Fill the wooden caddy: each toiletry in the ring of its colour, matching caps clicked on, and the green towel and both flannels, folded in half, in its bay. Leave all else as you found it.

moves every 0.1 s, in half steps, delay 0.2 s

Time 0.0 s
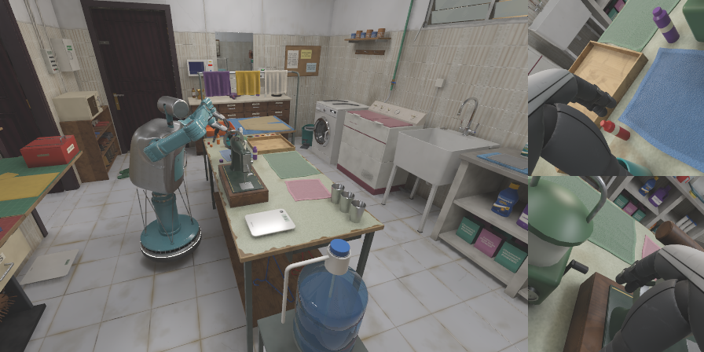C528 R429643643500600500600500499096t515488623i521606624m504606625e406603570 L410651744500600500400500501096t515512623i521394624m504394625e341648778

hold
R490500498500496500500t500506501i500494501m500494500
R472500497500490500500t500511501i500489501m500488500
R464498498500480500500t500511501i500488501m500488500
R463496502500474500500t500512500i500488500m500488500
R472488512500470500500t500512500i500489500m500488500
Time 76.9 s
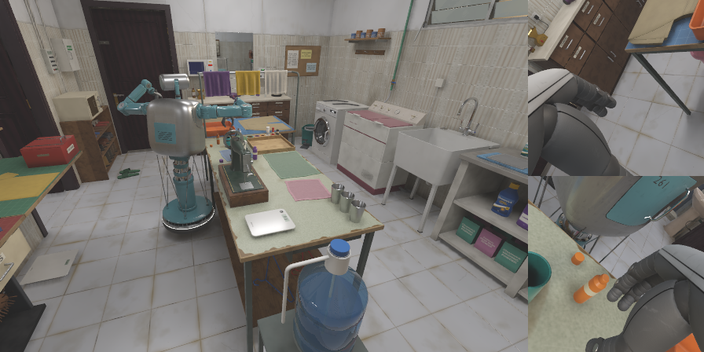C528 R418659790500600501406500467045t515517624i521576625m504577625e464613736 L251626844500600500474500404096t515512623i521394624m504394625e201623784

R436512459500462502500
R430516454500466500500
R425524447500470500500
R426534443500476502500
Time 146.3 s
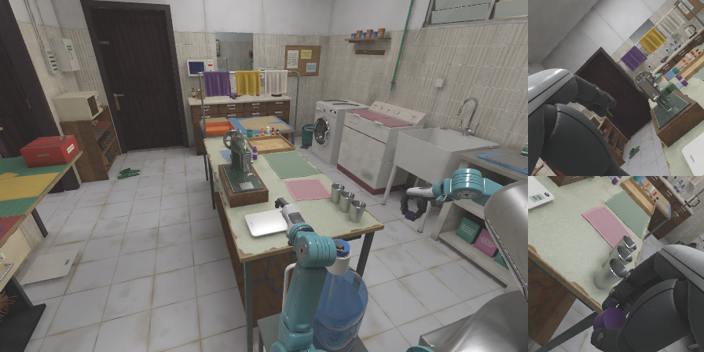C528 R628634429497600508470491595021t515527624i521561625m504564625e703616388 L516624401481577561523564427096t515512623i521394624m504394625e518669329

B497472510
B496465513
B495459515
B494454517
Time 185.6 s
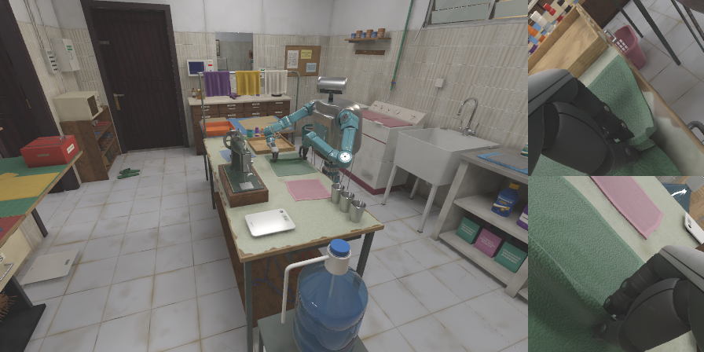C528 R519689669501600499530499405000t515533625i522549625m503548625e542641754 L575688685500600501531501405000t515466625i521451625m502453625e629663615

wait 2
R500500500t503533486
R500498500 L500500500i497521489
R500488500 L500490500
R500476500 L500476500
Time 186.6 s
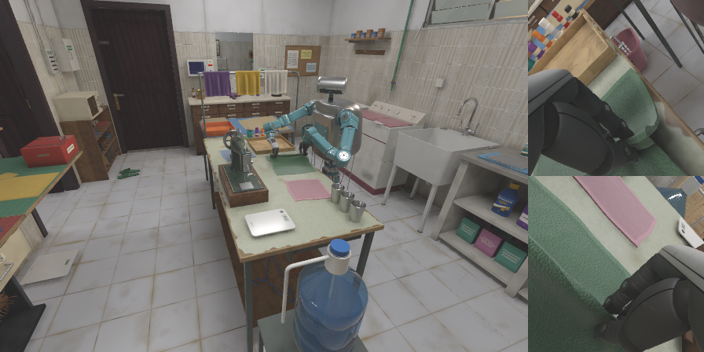C528 R519678669501600499530498405000t515533625i522549625m502547625e540636755 L575678686499600501530502405000t515466625i522450625m502453625e623659614

R500444500 L500444500
R500442500 L500444502
R500444500502498500500e493462495 L500444502
R500442500 L500444500498500498500
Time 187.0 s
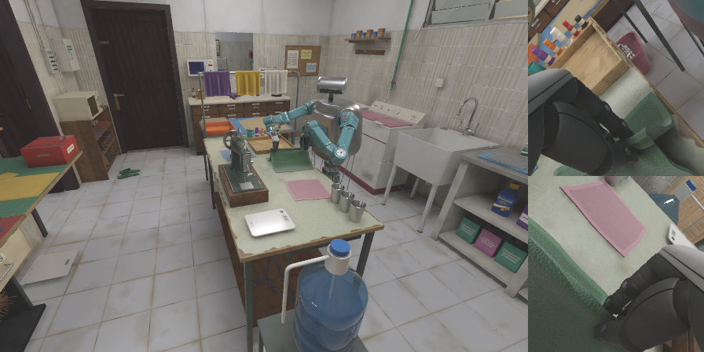C528 R520666669501600499530498405000t515533625i522549625m502547625e538631755 L575666686499600501530501405000t515466625i522450625m502453625e616654613

R500444500 L500444500
R500442500 L498444500
R500444500 L500444500
R500444498 L500444500
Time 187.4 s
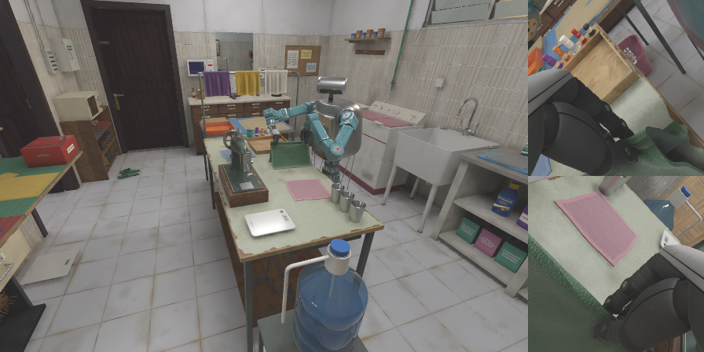C528 R520654669501600499531499405000t515533625i522549625m502547625e537623753 L574654686500600501531500405000t515466625i522450625m502453625e608648614

R500444498 L500444500
R500444500 L500446500
R500458500 L500458502
R500474500e500472500 L500474502
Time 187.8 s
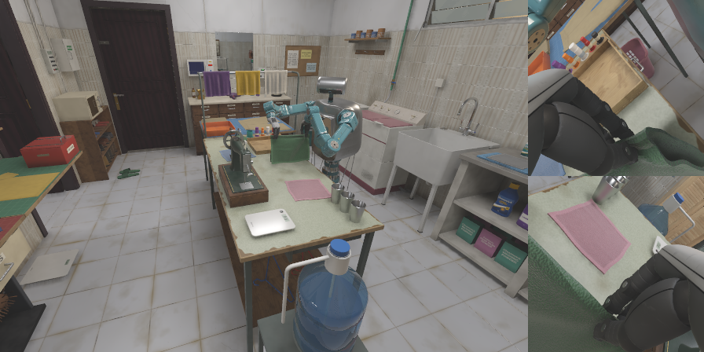C528 R520643669501600499531499405000t515533625i522549625m502547625e537617752 L574643685500600501531500405000t515466625i522450625m502453625e603642614

R500488500 L500488500
hold
hold
hold
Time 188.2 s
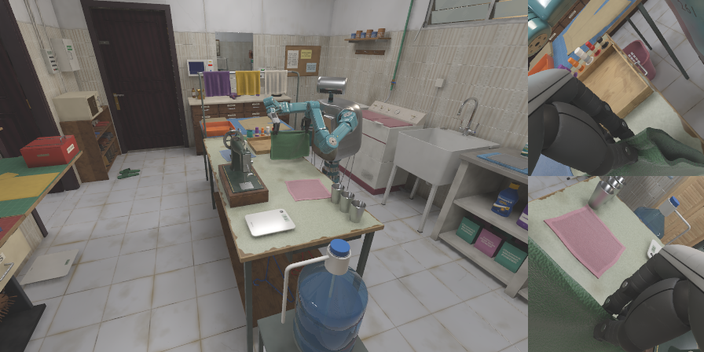C528 R520637669501600499531499405000t515533625i522549625m502547625e538612751 L574637686500600501531500405000t515466625i522450625m502453625e600637615

hold
hold
hold
hold
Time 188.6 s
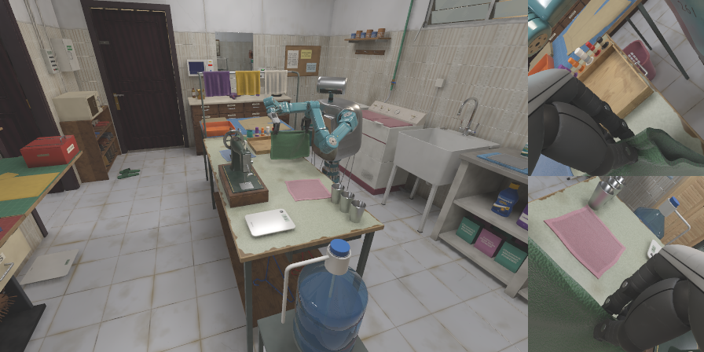C528 R520637669501600499531499405000t515533625i522549625m502547625e537612751 L574637686500600501531501405000t515466625i522450625m502453625e600637615

hold
hold
hold
hold
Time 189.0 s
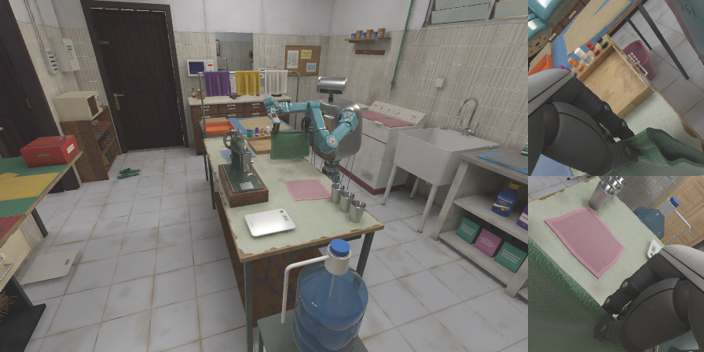C528 R520637669501600499531499405000t515533625i522549625m502547625e537612751 L574637686500600501530501405000t515466625i522450625m502453625e600638615

hold
hold
hold
hold
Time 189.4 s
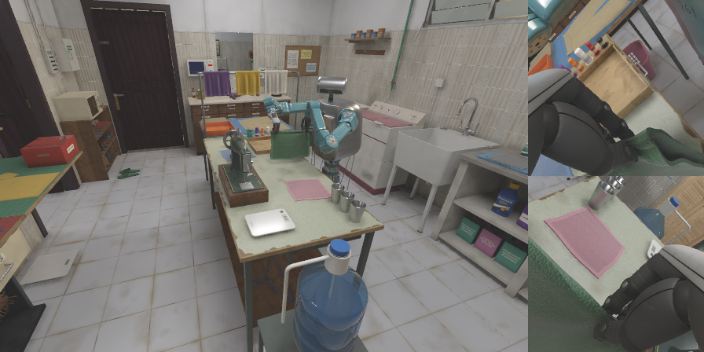C528 R520637669501600499531499405000t515533625i522549625m502547625e537612751 L574637686500600501530501405000t515466625i522450625m502453625e600638615

hold
hold
hold
hold
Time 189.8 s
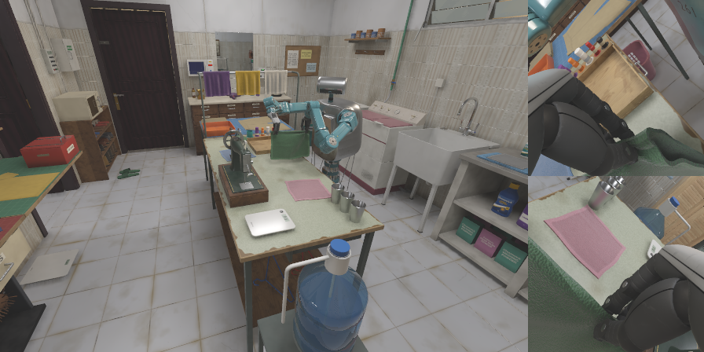C528 R520637669501600499531499405000t515533625i522549625m502547625e537612751 L574637686500600501530501405000t515466625i522450625m502453625e600638615

hold
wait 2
B500499500
B500493500
B500480500
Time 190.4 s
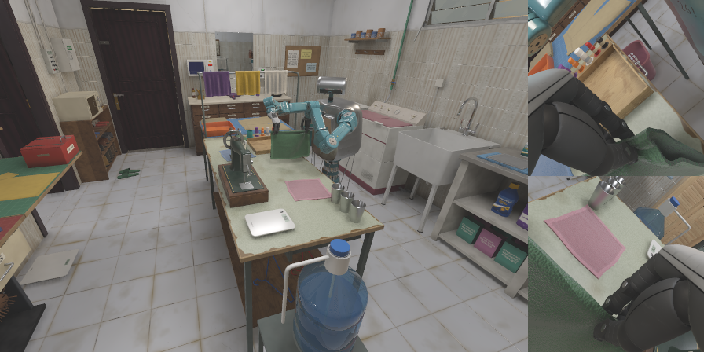C528 R520637669501600499531499405000t515533625i522549625m502547625e537612751 L574637686500600501530501405000t515466625i522450625m502453625e600638615

B501466500
B501455500
L497500504 B501447500
B501442501
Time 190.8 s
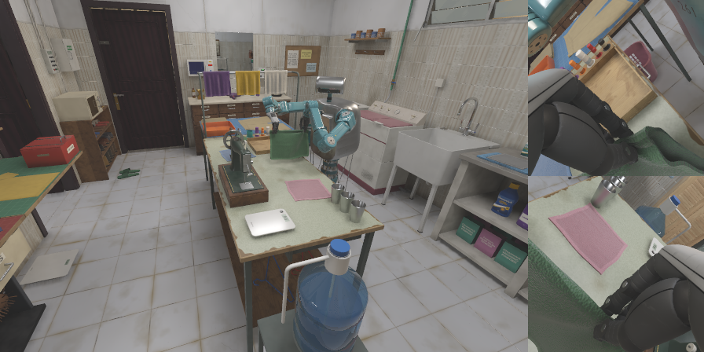C528 R516637678501600500531500405000t515533625i522549625m502547625e533612764 L571637696500600501531501405000t515466625i522450625m502453625e595638627

B502441501
B502444500
B501450500
B500459500
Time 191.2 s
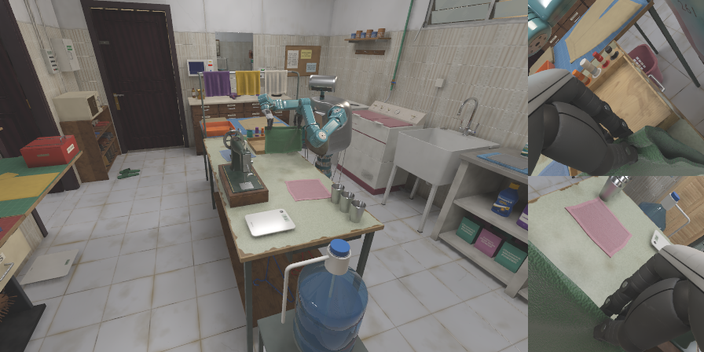C528 R508637700501600499531499405000t515533625i522549625m502547625e526612782 L563637717500600501531501405000t515466625i522450625m502453625e589638646

B500472500
B501486500
R501502494502500500500
hold
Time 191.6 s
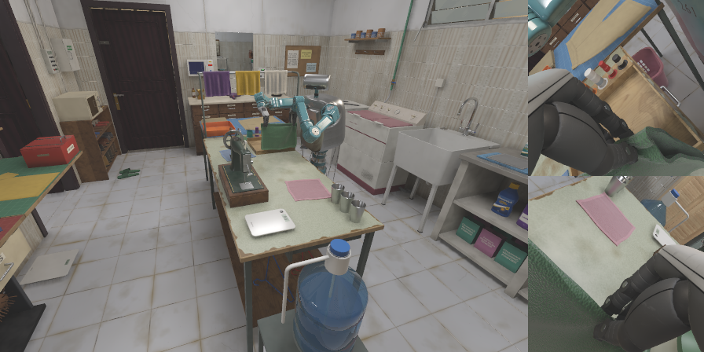C528 R501636718501600499531499405000t515533625i522549625m502547625e519612800 L556637735500600500531500405000t515466625i522450625m502453625e582638663

hold
R500498502
hold
hold
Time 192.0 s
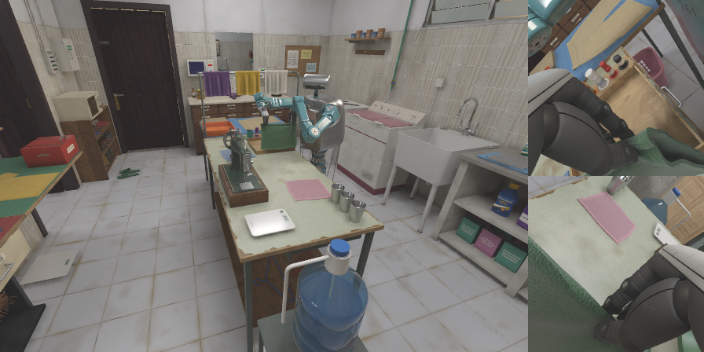C528 R501637717501600500531500405000t515533625i522549625m502547625e519612800 L556637735500600501531501405000t515466625i522450625m502453625e582638664

hold
hold
hold
hold
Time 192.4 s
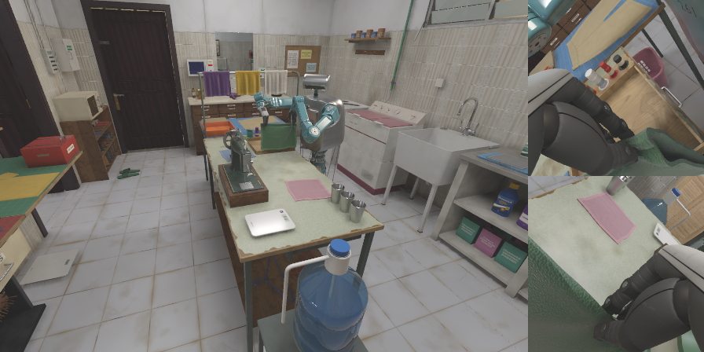C528 R501637718501600500531500405000t515533625i522549625m502547625e519612800 L556637735500600501531501405000t515466625i522450625m502453625e582638664

hold
hold
hold
hold
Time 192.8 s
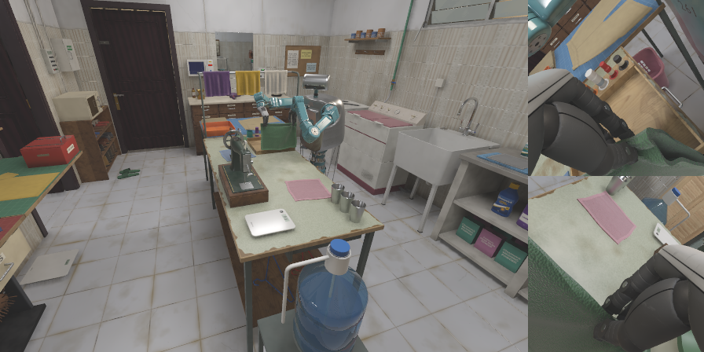C528 R501637718501600500531500405000t515533625i522549625m502547625e519612800 L556637735500600501531501405000t515466625i522450625m502453625e582638664

hold
hold
hold
hold
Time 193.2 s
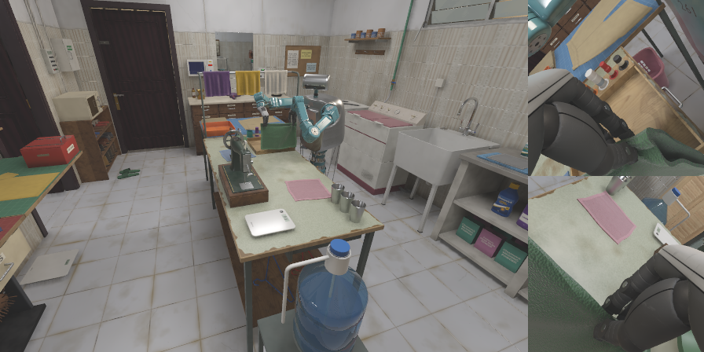C528 R501637718501600500531500405000t515533625i522549625m502547625e519612800 L556637735500600501531501405000t515466625i522450625m502453625e582638664

hold
hold
hold
hold
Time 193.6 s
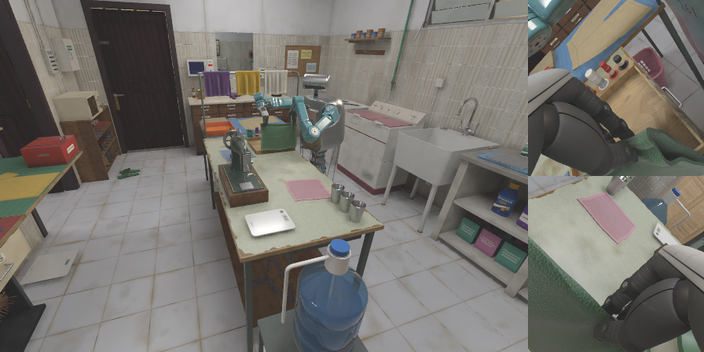C528 R501637718501600500531500405000t515533625i522549625m502547625e519612800 L556637735500600501531501405000t515466625i522450625m502453625e582638664

hold
hold
hold
hold
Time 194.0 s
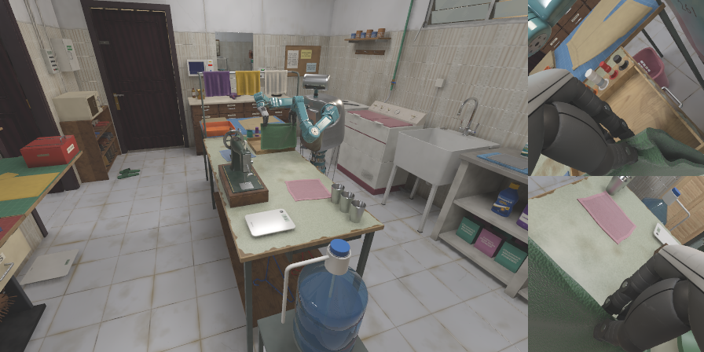C528 R501637718501600500531500405000t515533625i522549625m502547625e519612800 L556637735500600501531501405000t515466625i522450625m502453625e582638664

hold
hold
hold
hold
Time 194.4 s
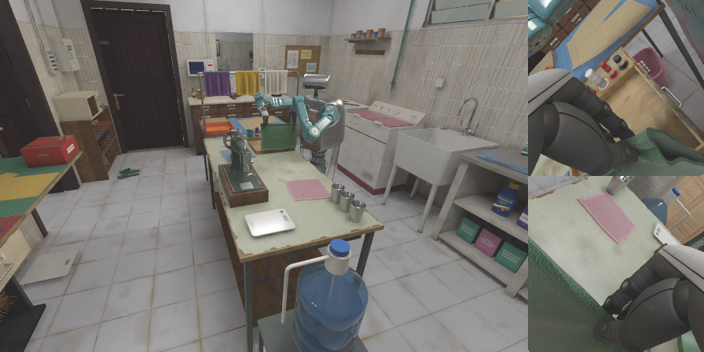C528 R501637718501600500531500405000t515533625i522549625m502547625e519612800 L556637735500600501531501405000t515466625i522450625m502453625e582638664

hold
hold
R494500511 L494500511
R488500522 L488500522
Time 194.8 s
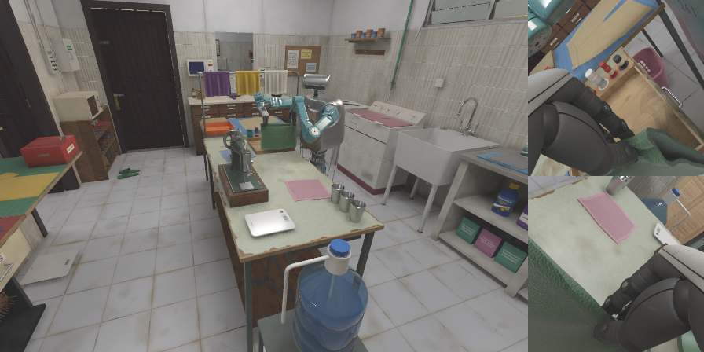C528 R501637718501600500531500405000t515533625i522549625m502547625e519612800 L556637735500600501531501405000t515466625i522450625m502453625e582638664

R480500537 L480500537
R476500547 L476500547
R475504553 L476502551
R478508551 L478506551500500502500
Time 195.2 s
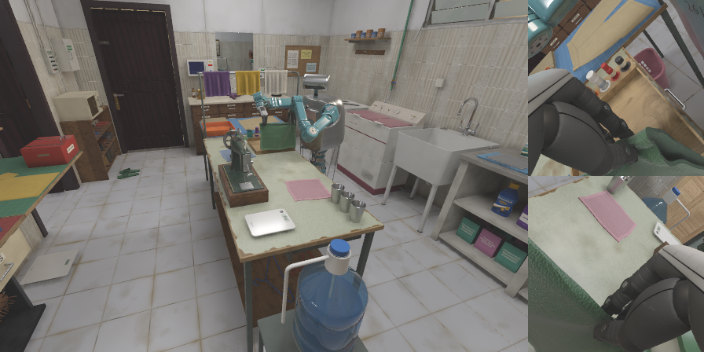C528 R499637722500600500531500405000t515533625i522549625m502547625e517613804 L553637739501600501531500405000t515466625i522450625m502453625e578637667

R482520546 L482518548
R487532540 L485532542
R488540539 L488540539
R486540538 L488540539500500500500
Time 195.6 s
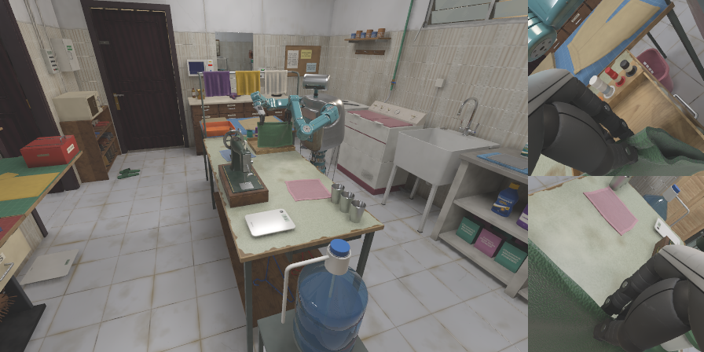C528 R494639733500600500531500405000t515533625i522549625m502547625e514616813 L549639750500600500530500405000t515466625i522450625m502453625e570636675

R488540539 L487538540
R487540540 L487538540
R487540540e497520542 L488540539
R485538540 L488540539
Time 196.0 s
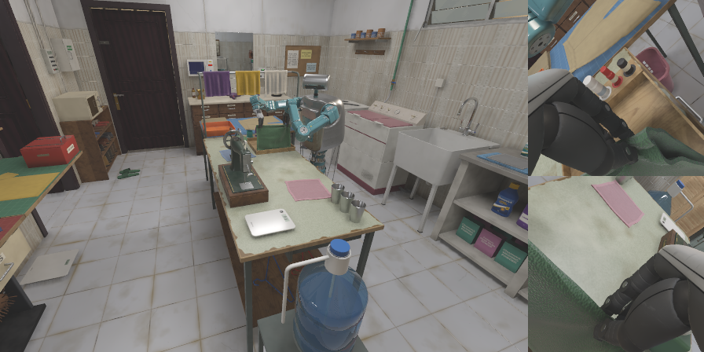C528 R492647741500600500531500405000t515533625i522549625m502547625e513623821 L546647759500600500530500405000t515466625i522450625m502453625e568641680

R486538538 L487538540
R488538539 L487538540
R487540540 L488540539
R487540540 L488540539
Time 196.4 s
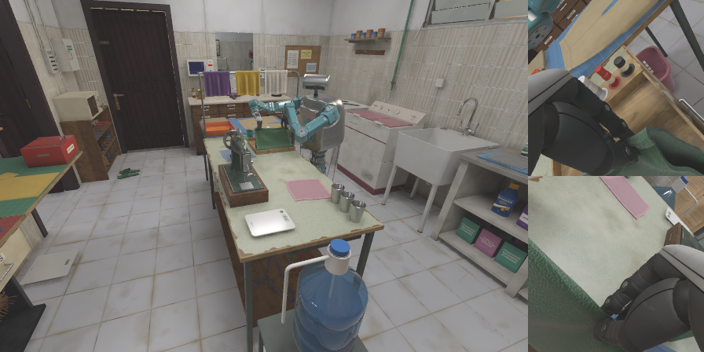C528 R489656750500600500531500405000t515533625i522549625m502547625e513628830 L543656767500600500530500405000t515466625i522450625m502453625e567645686

R488540539 L488540539
R488540537 L488540539
R486540538 L488540539
R486540538 L486540538
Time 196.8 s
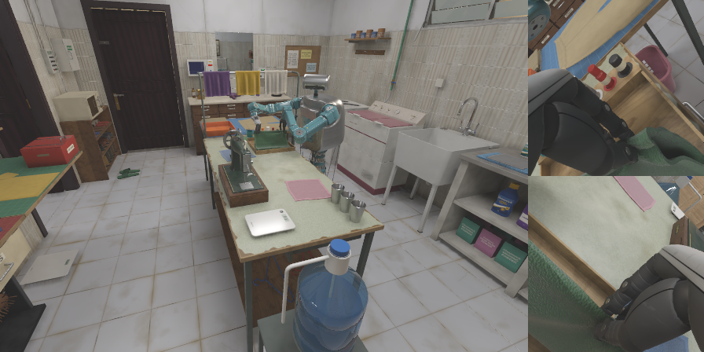C528 R486665759500600500531500405000t515533625i522549625m502547625e514633837 L541665776500600500530500405000t515466625i522450625m502453625e566650692

R488542539 L486540538
R488540539 L488540539
R488540539 L488542537
R488540539 L488540539
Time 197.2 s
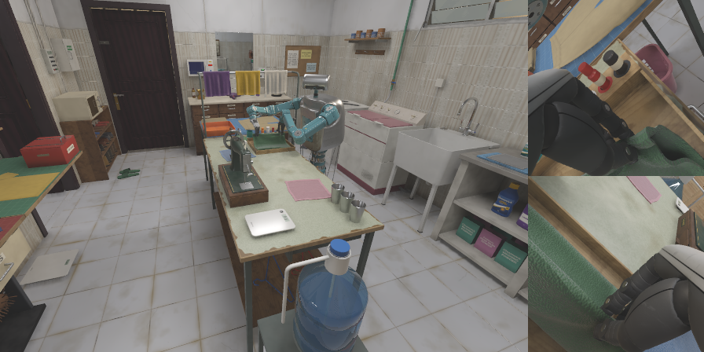C528 R483673767501600500531500405000t515533625i522549625m502547625e516637843 L538673784500600500530500405000t515466625i522450625m502453625e566653699

R486540536500502502500 L488540539
R486542536 L488540539e498504526
R488542537502500500500 L488542537e493492521
R488540537 L488540535e489486518
